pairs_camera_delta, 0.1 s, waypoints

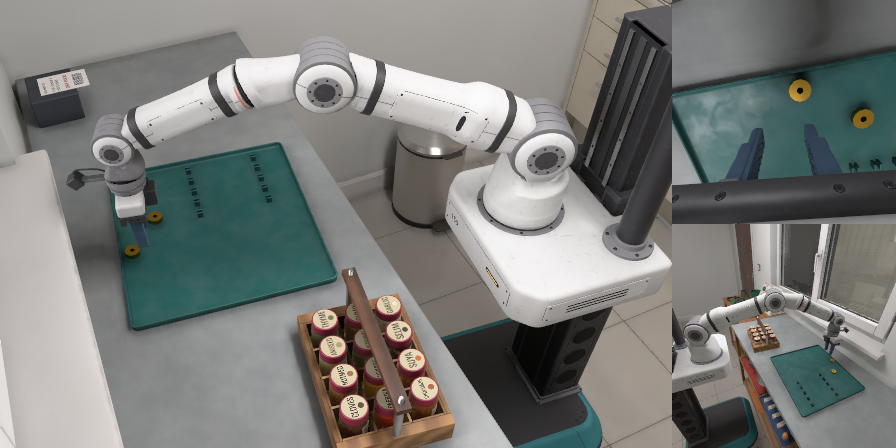R -371 15 1357, 1 70 71, -22 -70 68, 41. Base. Camera 1071, 0 -70 -71

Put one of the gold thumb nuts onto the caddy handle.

position x=-26 y=-3 z=+16 rotation rx=+0.0 ry=+3.8 rz=+4.6 | base forward=+0 left=+0 turn_left=+0.0
